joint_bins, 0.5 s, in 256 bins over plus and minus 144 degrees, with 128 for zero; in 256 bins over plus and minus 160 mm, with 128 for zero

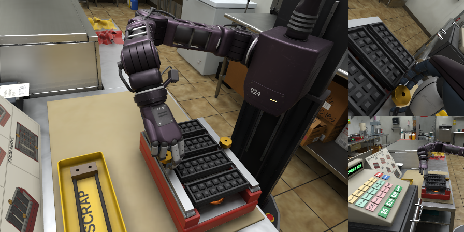R joints 101 33 -94 85 117 -61 -32, 531 -22 118, 0 0 -100, 19 98 0, 36, tips 13 15 104, 20 64 106, 6 63 106, -8 34 55, -18 33 50. Torso joints 537. Base. Camera 797 207 484, -62 -51 -60, -70 71 11

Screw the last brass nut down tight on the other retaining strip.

132 123 118 118 144 122 103 71 128 128 128 128 125 128 128 127 128 128 128 128 128 128 128 129 128 128 128
